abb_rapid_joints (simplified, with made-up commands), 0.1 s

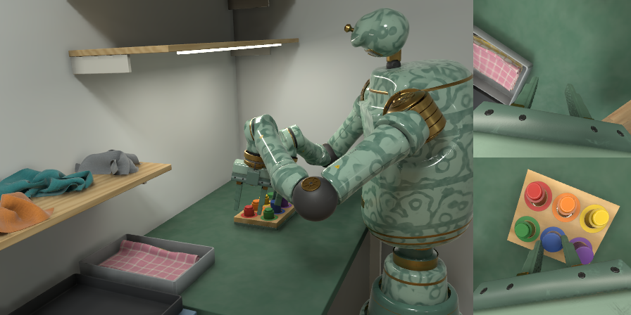R joints 37 30 -46 126 87 -137 98, 410 -134 68, 25 7 -96, 24 -97 0, 34. L joints 65 36 -57 117 110 -136 26, 470 164 151, 21 0 -98, -98 0 -21, 51. Torso joints 311. Base. Camera 331 1336 579, 13 -96 -24, -99 -12 -5
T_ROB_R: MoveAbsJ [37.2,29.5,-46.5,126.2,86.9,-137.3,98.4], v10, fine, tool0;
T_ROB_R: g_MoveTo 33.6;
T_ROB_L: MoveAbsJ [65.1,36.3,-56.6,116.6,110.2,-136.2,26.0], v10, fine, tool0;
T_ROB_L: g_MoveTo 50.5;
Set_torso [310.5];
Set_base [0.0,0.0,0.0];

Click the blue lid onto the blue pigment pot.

T_ROB_R: MoveAbsJ [37.0,29.4,-46.4,126.0,86.5,-137.1,98.0], v10, fine, tool0;
T_ROB_R: g_MoveTo 47.6;
T_ROB_L: MoveAbsJ [65.1,36.2,-56.6,116.5,110.1,-136.2,26.0], v10, fine, tool0;
Set_base [0.0,-0.2,0.0];
